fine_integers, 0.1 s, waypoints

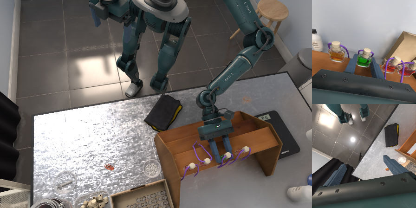R 413 53 376, 0 0 -100, 0 100 0, 110. L 529 585 203, 64 72 -26, 75 -66 2, 37. Camera 817 407 883, -43 -16 -89, -51 85 10
41318,5339,37561,11,31414,2,11000,52927,58501,20336,-19707,-9082,-15184,3665

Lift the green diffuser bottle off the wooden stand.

41316,5340,37562,10,31414,2,11000,52825,58470,20358,-19693,-9008,-15144,2730
